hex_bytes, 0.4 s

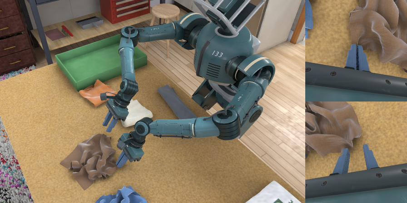R -193 948 839, -48 81 -32, -50 5 86, 32. L -127 982 669, -49 85 -21, -51 -8 86, 2. Base. Camera 999, 0 69 73, 100 -1 0

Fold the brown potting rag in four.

8057FF7E3800800800B5D8237F77958057FB811F63800800800
